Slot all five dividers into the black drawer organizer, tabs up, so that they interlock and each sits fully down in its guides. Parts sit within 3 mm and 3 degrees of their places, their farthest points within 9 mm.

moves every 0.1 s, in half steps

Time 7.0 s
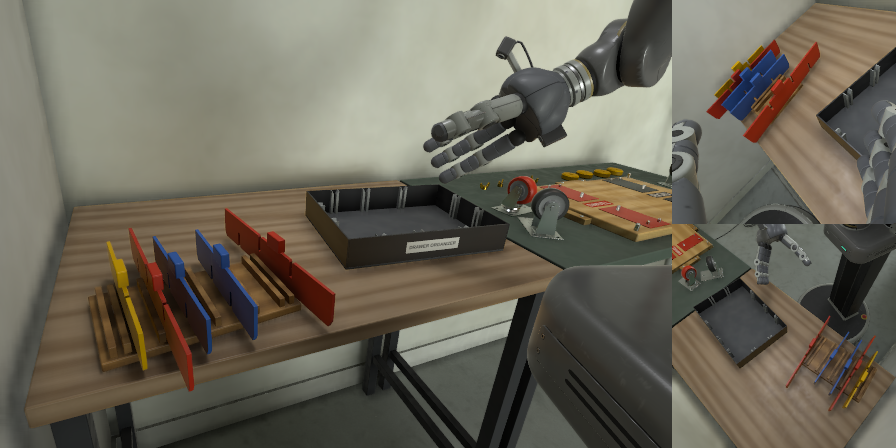C523 R544528403415552498524542588152t500408676i530590678m500590678r470590678e597417341

hold
Ri500503499r500503499
Ri500513494r500513494
Ri500520490r500520490
Ri500528482r500528482
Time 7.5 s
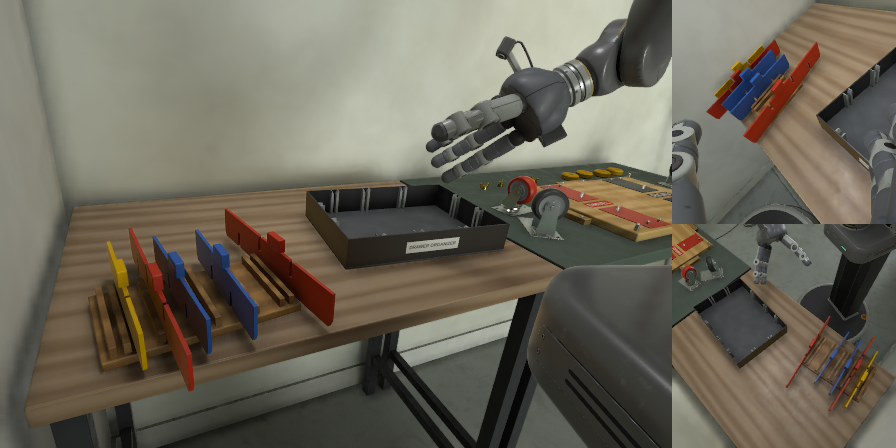C523 R544528403415552498524542588152t500408676i530605672m500590678r470605672e597417341

Ri500522485r500522485
Ri500515489r500515489
Ri500508494r500508494
hold
Rt500501500m500499500
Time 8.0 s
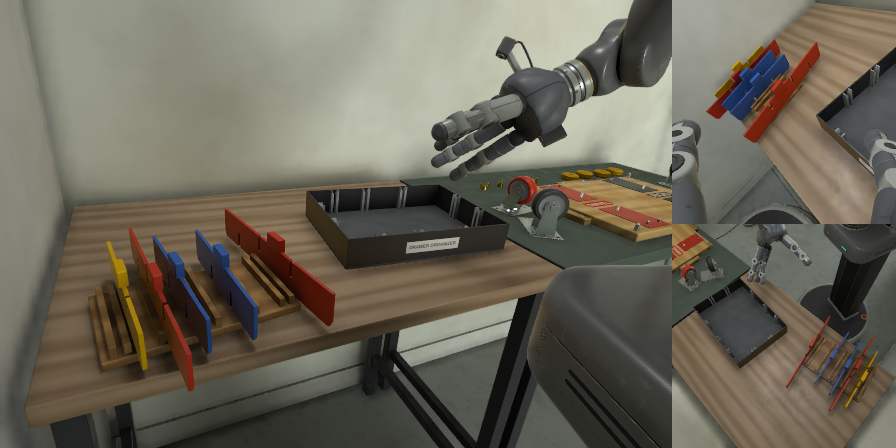C523 R544528404415552498524542588152t500407676i530624657m500590678r470624657e597417341

R482504494501496497500t500509500m500491500
R457510487505488492500t500512500m500488500
R436512481505482490500t500511500m500489500
R431512479506482487500t500509499m500490499
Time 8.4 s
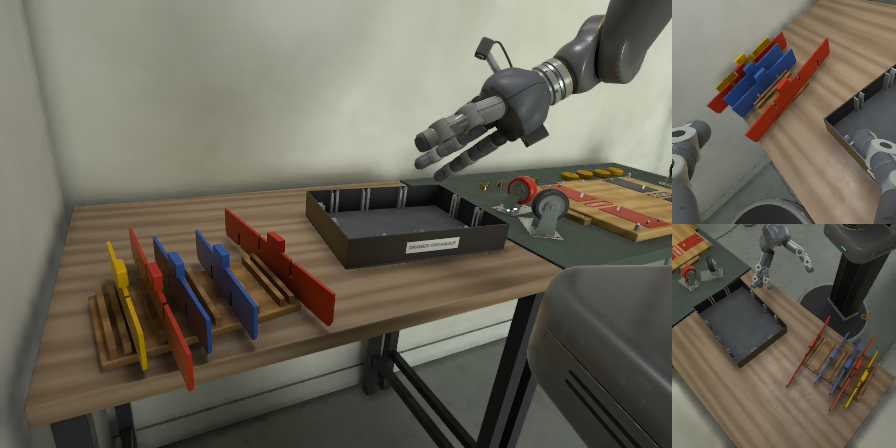C523 R536530401418556493519539590137t500418676i530625657m500579679r470625657e594417341

R431514479508482486500t500508499m500489499
R431514479509480488500t500507500m500489500
R431514479507480489500t500507500m500488500
R433514478507480489500t500507500m500488500
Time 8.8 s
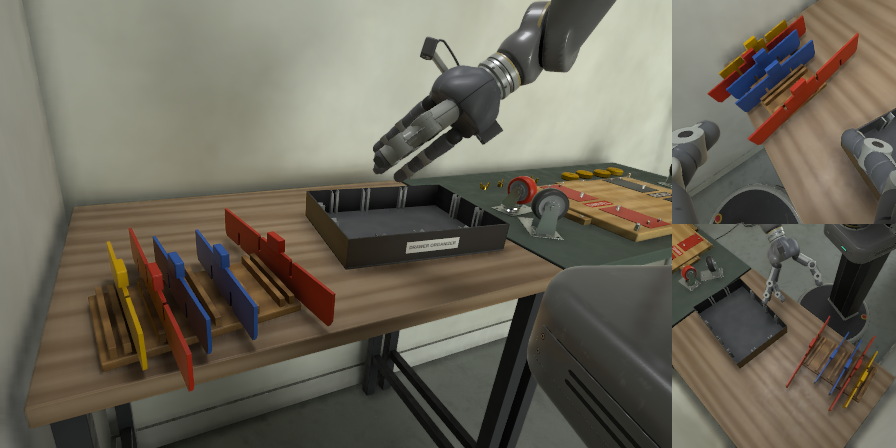C523 R520533396425565484508532594116t500426676i530625657m500566678r470625657e588417341

R431514476510480489500t500507500m500488500
R431514479510482489500t500508500m500488500
R431514479510482489500t500508499m500488500
R433514478511480491500t500509500m500488500
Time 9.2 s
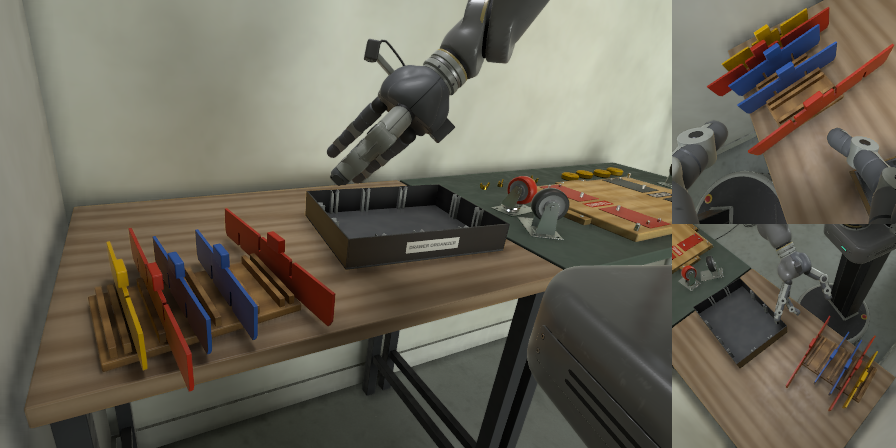C523 R505537391434572478496525597094t500434676i530625657m500551678r470625657e582418343

R431512476511480491500t500510500m500488500
R430514478513480490500t500510500m500488500
R430514478513482490500t500510500m500495500
R430514478511482491500t500509500m500495500
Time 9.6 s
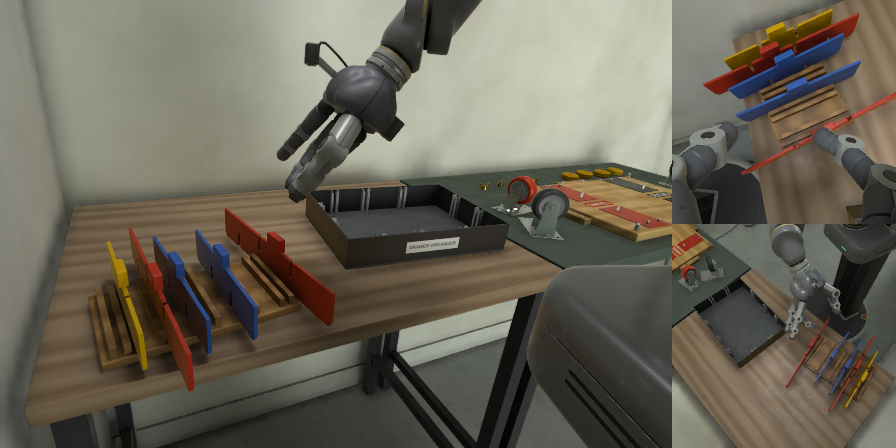C523 R489540386444579475482518597070t500445676i530625657m500538678r470625657e575420345

R433514478512480493500t500511500m500497500
R433514478512480493500t500512500
R431514476512482493500t500512500
R431514479513482494500t500503499i500499501m500494499r500499501
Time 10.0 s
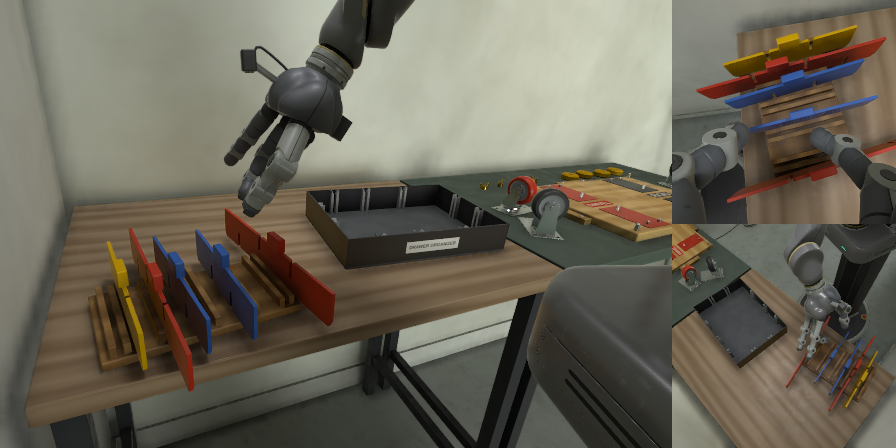C523 R476543382452584474470512595057t500455676i530625657m500536678r470625657e565424348

R433514478513480494500t500509498i500496503m500483496r500496503
R433514478515480493500t500503499i500499500m500497499r500499500
R430514478515482493500t500510499i500498502m500492498r500498502
R430514475514482496500t500501501i500503497m500510502r500503497
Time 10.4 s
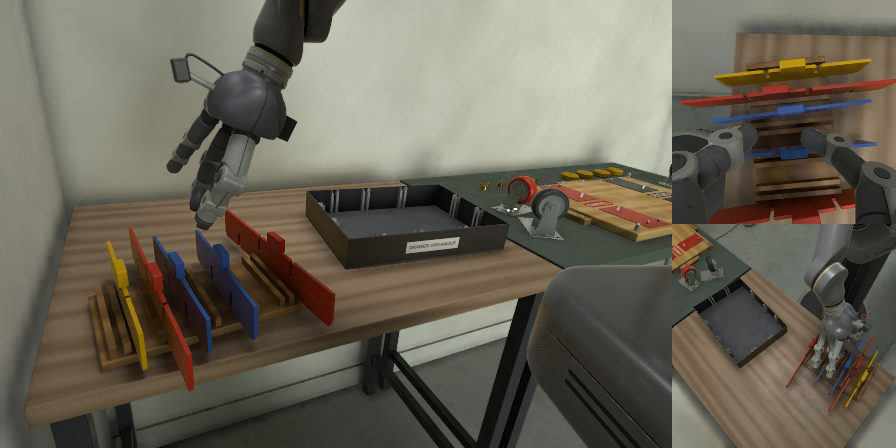C523 R459547376461589476455504589041t500463675i530623658m500527676r470623658e553428349

R434514477512482497500
R441512480512482497500
R458508486510488496500
R481504493504496500500t500499500i500503497r500503497
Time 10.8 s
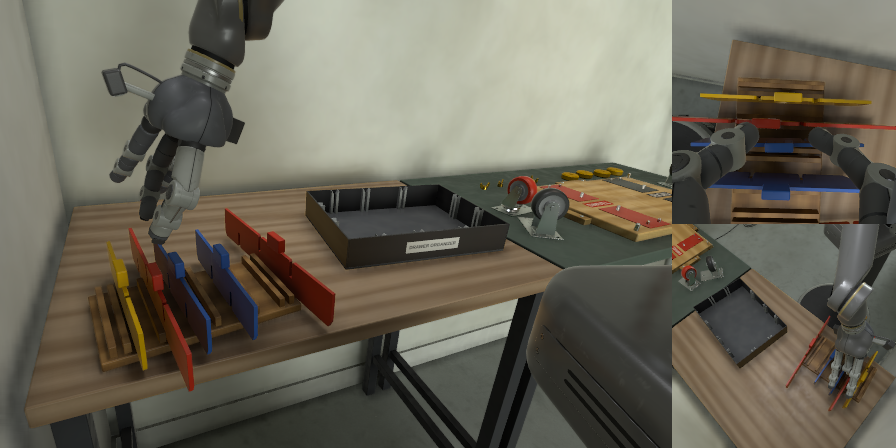C523 R446550372467592479444498583048t500463676i530620661m500535678r470620661e543433348

Ri500503497r500503497
Ri500503497r500503497
Ri500503497r500503497
Ri500503497r500506494
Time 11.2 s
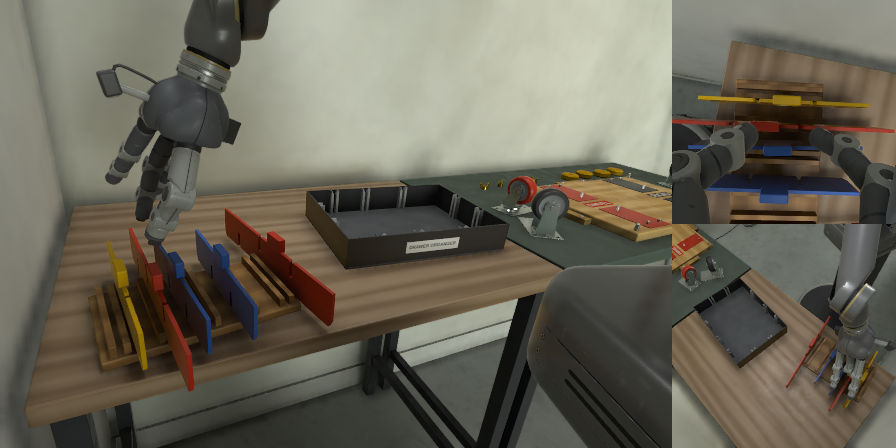C523 R446550372466592480444498583049t500463676i530618663m500535678r470618663e543433348

Rt500499500i500503497m500501500
R492510498
R478530490i500505496
R467546485i500506495
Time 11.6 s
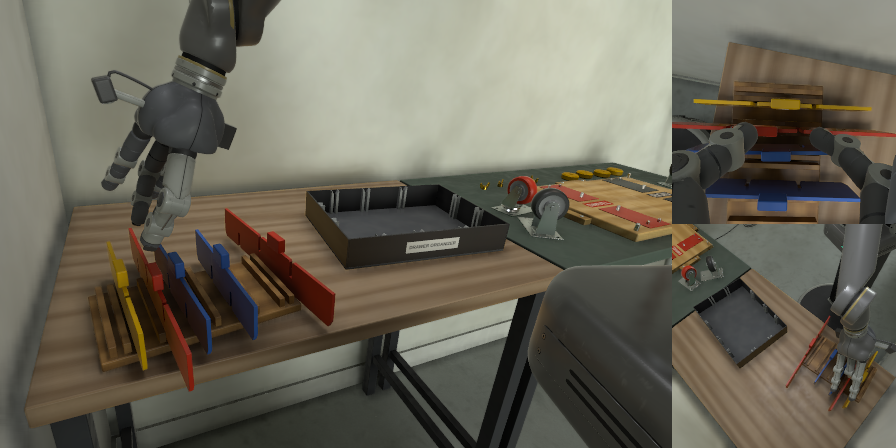C523 R444553371466592480444498583050t500462676i530616665m500536678r470619662e541435348

R465550482500502500500
R472546485i500505496
R480540487t500501500i500506494
R489526493t500505500m500496500
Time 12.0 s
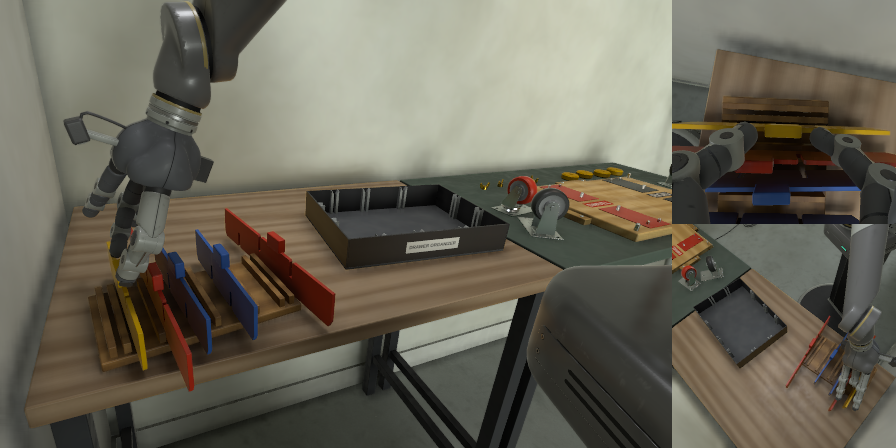C523 R437564367466592480444498583050t500462676i530621660m500536678r470619662e534442350

R496512498
Rt500505500m500496500
Rt500505500m500496500
Rt500499500m500496500
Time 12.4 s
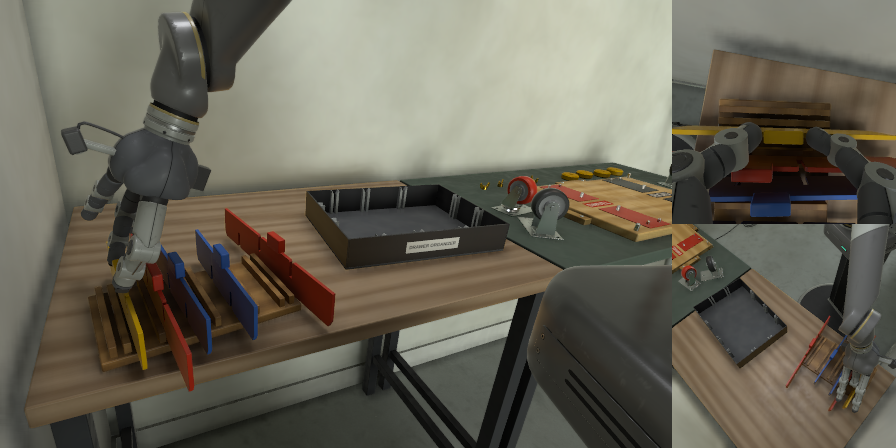C523 R437565367466592480445498583041t500467676i530624657m500531678r470619662e533442350

Rt500499500m500496500
Rm500496500
Rm500496500
Rm500496500
Rt500506499i500499502m500492498r500505495
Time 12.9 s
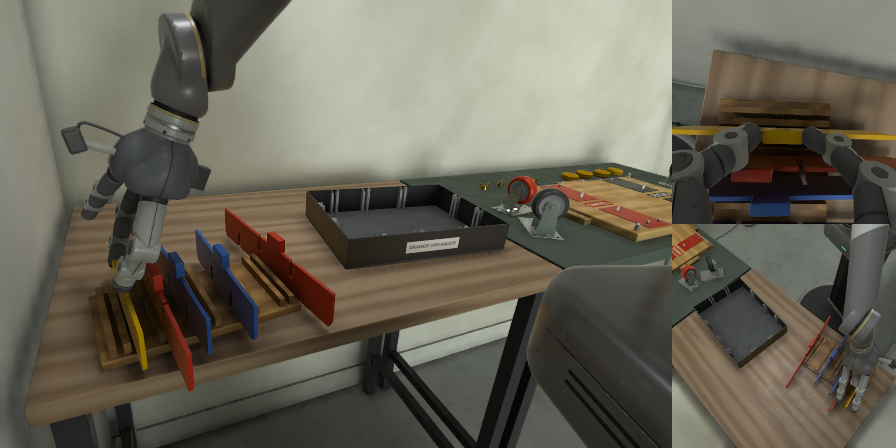C523 R437565367466592480445498583038t500466676i530624657m500527678r470619662e533442350

Rt500515496i500496503m500480493r500502499
Rt500519494i500493506m500475490r500497502
Rt500511497i500493506m500485495r500493505
Rt500511497i500492506m500484495r500492506
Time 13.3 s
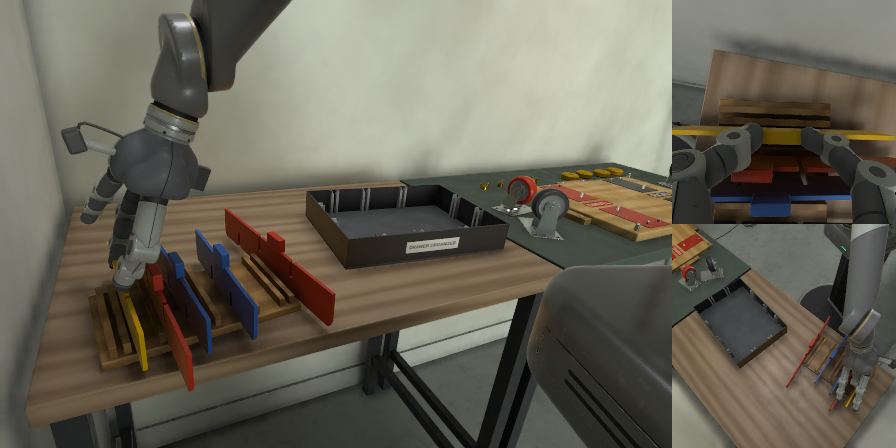C523 R437565367466592480445498583032t500469675i530619661m500525677r470616664e533442350

Ri500492506r500492505
Ri500492506r500492505
R500484500i500492505r500492505
R500460500i500492505r500492505
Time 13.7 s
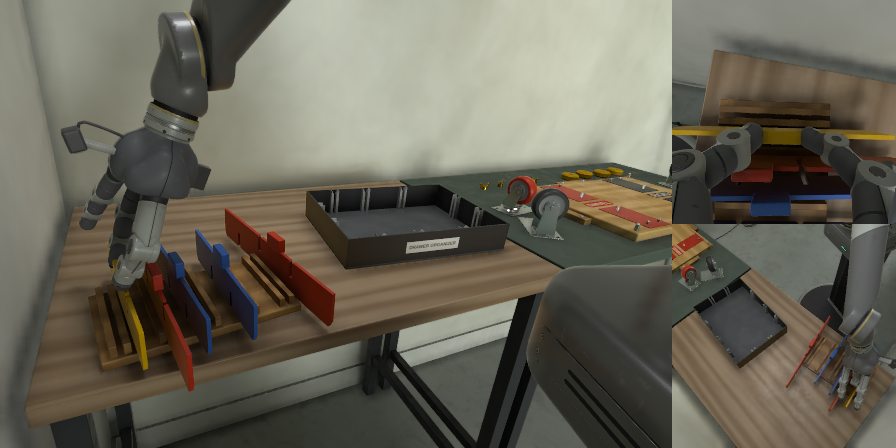C523 R437564367466592480445498583033t500469675i530610668m500525678r470606671e533442350

R500432500i500492505r500492504
R500408500i500492505r500495503
R513406513t500514497i500491504m500480493r500497501
R533418531500502500500t500516495i500494503m500476491r500497501
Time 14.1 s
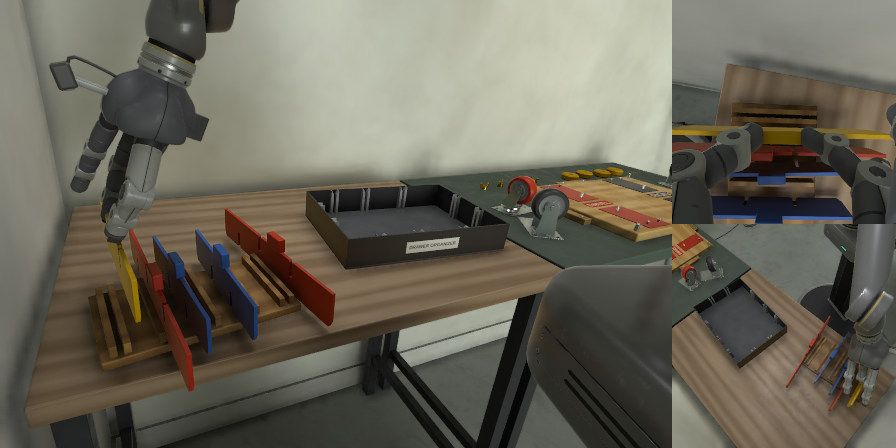C523 R437546368466592480445497583032t500469675i530600674m500525677r470599675e539434345

R551444553500504500500t500519494i500496502m500473489r500498501
R565474568497506499500t500521493i500497501m500469487r500497501
R572494575497506499500t500523492m500466485
R573500577500506500500t500524491m500464483
